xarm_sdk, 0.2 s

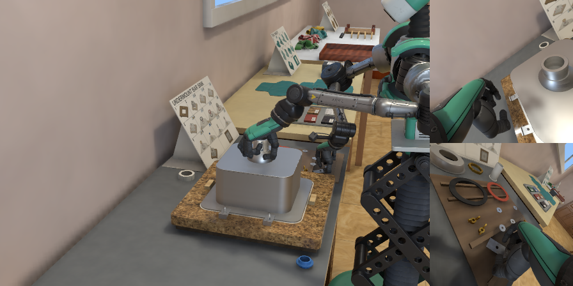R 283 -70 775, 0 0 -100, 50 -87 0, 17, tips 17 25 106, 17 69 108, 6 44 74, -10 40 66, -22 39 60. L 419 412 990, 1 0 -100, -100 -9 0, 13, tips 17 -27 106, 17 -67 107, 7 -43 74, -9 -40 66, -21 -39 60. Base. Camera 144 1618 1513, 29 -89 -36, -95 -31 0
right.set_servo_cartesian([283.2, -70.3, 775.0, -179.8, 0.1, 29.7])
right.set_gripper_position(148)
right.move_thumb(16.9, 24.5, 106.4)
right.move_index(17.0, 68.7, 108.0)
right.move_middle(6.3, 43.7, 74.5)
right.move_ring(-9.6, 39.9, 66.3)
right.move_little(-21.5, 39.2, 60.0)
left.set_servo_cartesian([419.0, 412.0, 990.3, -179.7, -0.1, -84.9])
left.set_gripper_position(116)
left.move_thumb(17.5, -27.1, 106.4)
left.move_index(17.2, -67.3, 107.3)
left.move_middle(6.6, -43.1, 74.4)
left.move_ring(-9.5, -40.2, 66.0)
left.move_little(-20.9, -38.7, 59.8)
base.move(0.0, 0.0, 0.0)

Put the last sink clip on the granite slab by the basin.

right.set_servo_cartesian([283.2, -70.2, 764.7, -179.8, 0.2, 29.5])
right.move_thumb(16.9, 24.4, 106.4)
right.move_index(16.5, 68.7, 108.0)
right.move_middle(6.3, 43.7, 75.0)
right.move_ring(-9.6, 39.9, 66.4)
right.move_little(-21.4, 39.3, 60.0)
left.set_servo_cartesian([419.0, 412.1, 990.4, -179.7, -0.1, -84.9])
left.move_thumb(17.4, -26.7, 107.1)
left.move_index(17.1, -67.3, 107.2)
left.move_middle(6.6, -43.3, 73.9)
left.move_ring(-9.5, -40.3, 66.0)
left.move_little(-20.6, -38.6, 59.8)
